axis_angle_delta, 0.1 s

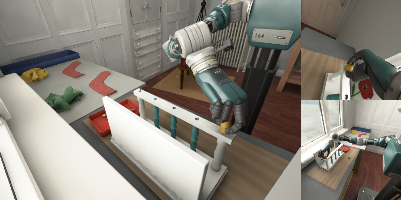R 624 59 212, 6 16 -99, 37 91 17, 19, tips 15 29 124, 24 64 125, 6 62 125, -10 43 56, -22 42 51. Base. Camera 952 134 484, -59 -59 -55, -68 73 -5

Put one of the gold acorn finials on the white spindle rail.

position: 0.0 0.1 -0.1; rotation: -0.93 0.36 0.00 3.9; gripper: 0.4; thumb: 0.2 1.8 -0.5; index: -0.1 -1.0 -0.3; middle: 0.0 -0.8 -0.3; ring: -0.1 -0.1 0.1; little: 0.0 0.0 0.0
base: 0.0 0.0 0.0
